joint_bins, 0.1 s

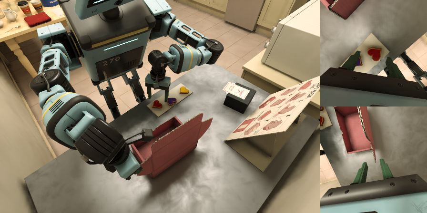R joints 129 15 -84 32 102 -100 -74, 680 -199 1029, -4 24 -97, 100 8 -2, 36. L joints 100 30 -77 131 73 -98 48, 367 67 873, 10 -10 -99, -76 -65 -1, 75. Torso joints 376. Base. Camera 913 -232 1555, -55 31 -77, 52 85 -3

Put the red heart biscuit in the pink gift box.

128 128 128 128 128 128 128 84 128 128 128 128 128 128 128 174 128 128 128 128
